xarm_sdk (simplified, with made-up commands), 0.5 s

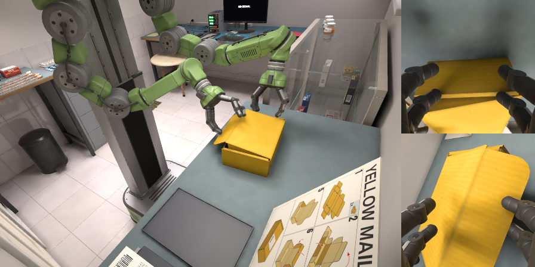R 526 -22 100, 79 -26 -55, -60 -44 -66, 77, tips 19 -45 147, 18 47 147, -18 56 146, -18 -48 147. L 603 130 79, 2 -39 -92, 100 0 2, 69, tips 18 42 147, 18 -42 147, -18 -42 148, -18 44 146. Base. Camera 818 -584 544, -48 63 -61, 83 54 -10
right.set_servo_cartesian([525.6, -22.1, 99.6, -129.7, -30.6, -85.1])
right.set_gripper_position(518)
right.move_thumb(18.7, -45.5, 146.6)
right.move_index(18.4, 47.4, 146.7)
right.move_middle(-18.4, 55.6, 145.6)
right.move_ring(-18.4, -48.4, 146.6)
left.set_servo_cartesian([603.2, 130.0, 79.0, 178.9, 22.7, 89.8])
left.set_gripper_position(465)
left.move_thumb(18.4, 42.4, 146.9)
left.move_index(18.4, -42.5, 146.9)
left.move_middle(-18.4, -42.1, 148.1)
left.move_ring(-18.4, 44.4, 145.9)
base.move(0.0, 0.0, 0.0)

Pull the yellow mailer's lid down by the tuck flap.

right.set_servo_cartesian([544.2, -23.1, 130.5, -133.3, -29.9, -84.8])
right.set_gripper_position(609)
right.move_thumb(18.7, -47.7, 146.7)
right.move_index(18.4, 57.0, 146.1)
right.move_middle(-18.4, 44.5, 147.0)
right.move_ring(-18.4, -47.2, 146.8)
left.set_servo_cartesian([601.3, 129.0, 68.6, 180.0, 21.8, 90.3])
left.move_thumb(18.4, 42.6, 146.9)
left.move_index(18.4, -42.5, 146.8)
left.move_middle(-18.4, -43.0, 147.1)
left.move_ring(-18.4, 45.3, 147.9)
base.move(0.1, 0.0, 0.0)
